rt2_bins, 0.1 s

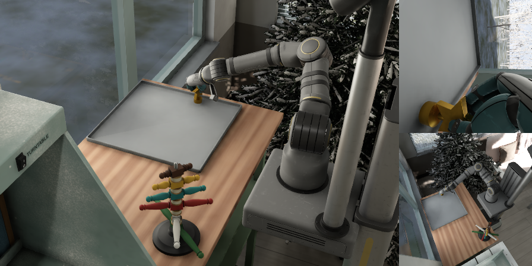R 520 -322 56, 4 -58 -81, 100 7 0, 5, tips 15 30 103, 18 50 104, 6 46 105. Base. Camera -125 1257 1149, 30 -74 -60, -92 -39 2

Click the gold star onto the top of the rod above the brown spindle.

0 128 128 128 128 128 128 255 128 128 128 128 128 128 128 128 128 128 128 128
